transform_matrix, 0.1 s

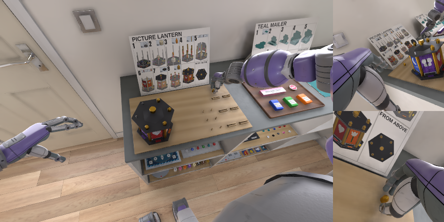R 511 -470 852, 0 0 -100, 93 -38 0, 25, tips 15 27 124, 23 67 126, 7 67 125, -10 40 66. L 366 207 993, 12 -45 -88, -67 62 -40, 96, tips 15 12 123, 21 -106 124, 4 -106 125, -13 -107 122. Base. Head -21 55. Camera 101 -25 1399, 54 -20 -82, -35 -94 0
right matrix: 0.376 0.926 -0.003 0.511 0.926 -0.376 0.004 -0.470 0.003 -0.004 -1.000 0.852; gripper: 0.025; thumb: 0.015 0.027 0.124; index: 0.023 0.067 0.126; middle: 0.007 0.067 0.125; ring: -0.010 0.040 0.066
left matrix: -0.729 -0.675 0.115 0.366 -0.643 0.618 -0.453 0.207 0.234 -0.404 -0.884 0.993; gripper: 0.096; thumb: 0.015 0.012 0.123; index: 0.021 -0.106 0.124; middle: 0.004 -0.106 0.125; ring: -0.013 -0.107 0.122
base: 0.000 0.000 0.000
head: -0.359 0.956

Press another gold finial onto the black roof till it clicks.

right matrix: 0.377 0.926 -0.001 0.511 0.926 -0.377 0.003 -0.470 0.002 -0.002 -1.000 0.846; ring: -0.010 0.040 0.065
left matrix: -0.729 -0.674 0.115 0.366 -0.643 0.618 -0.453 0.207 0.234 -0.405 -0.884 0.993
